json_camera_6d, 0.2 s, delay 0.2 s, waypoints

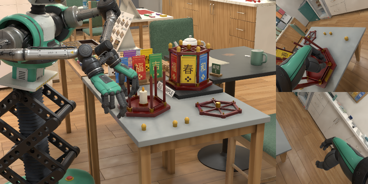R -84 68 1332, 4 95 30, 77 16 -62, 50, tips 15 14 124, 24 79 125, 6 80 125, -10 40 66, -22 39 59. L -39 8 1674, 2 94 34, -99 -3 16, 2, tips 15 -37 124, 24 -53 125, 6 -55 126, -10 -43 56, -22 -41 51. Base. Camera 1398, -3 -95 -32
{"right": {"position": [-0.084, 0.068, 1.332], "rotation": [0.642, -0.258, 0.722, 0.766, 0.165, -0.622], "gripper": 0.050, "thumb": [0.015, 0.014, 0.124], "index": [0.024, 0.079, 0.125], "middle": [0.006, 0.080, 0.125], "ring": [-0.010, 0.040, 0.066], "little": [-0.022, 0.039, 0.059]}, "left": {"position": [-0.039, 0.008, 1.674], "rotation": [-0.164, 0.338, -0.927, -0.986, -0.032, 0.163], "gripper": 0.002, "thumb": [0.015, -0.037, 0.124], "index": [0.024, -0.053, 0.125], "middle": [0.006, -0.055, 0.126], "ring": [-0.010, -0.043, 0.056], "little": [-0.022, -0.041, 0.051]}, "base": [0.000, 0.000, 0.000]}

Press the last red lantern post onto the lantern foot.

{"right": {"position": [-0.084, 0.068, 1.332], "rotation": [0.640, -0.257, 0.724, 0.767, 0.166, -0.619], "gripper": 0.051, "thumb": [0.015, 0.013, 0.124], "index": [0.024, 0.079, 0.125], "middle": [0.006, 0.080, 0.125], "ring": [-0.010, 0.040, 0.066], "little": [-0.021, 0.039, 0.059]}, "left": {"position": [-0.040, 0.004, 1.673], "rotation": [-0.156, 0.333, -0.930, -0.987, -0.021, 0.158], "gripper": 0.000, "thumb": [0.017, -0.058, 0.116], "index": [0.022, -0.045, 0.121], "middle": [0.005, -0.044, 0.120], "ring": [-0.010, -0.043, 0.056], "little": [-0.021, -0.041, 0.051]}, "base": [0.000, 0.000, 0.000]}
